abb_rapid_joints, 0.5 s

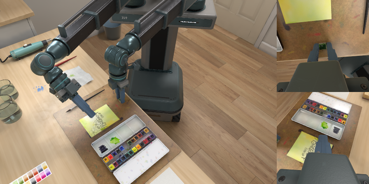R joints 18 147 174 48 -84 -86, 813 -228 99, 31 67 -67, 91 -42 1, 0. L joints -27 124 169 0 -90 -18, 668 -148 20, 0 0 -100, -71 -71 0, 19. Torso joints 550. Camera 1222 -11 735, -64 -7 -76, -11 99 1
T_ROB_R: MoveAbsJ [17.5,146.9,173.6,47.6,-84.5,-85.6], vmax, fine, tool0;
T_ROB_R: g_MoveTo 0.0;
T_ROB_L: MoveAbsJ [-27.2,124.4,169.2,0.0,-89.9,-17.7], vmax, fine, tool0;
T_ROB_L: g_MoveTo 19.0;
Set_torso [550.3];

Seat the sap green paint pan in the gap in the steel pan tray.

T_ROB_L: MoveAbsJ [-27.1,124.5,169.2,0.3,-89.9,-17.8], vmax, fine, tool0;
T_ROB_L: g_MoveTo 14.9;
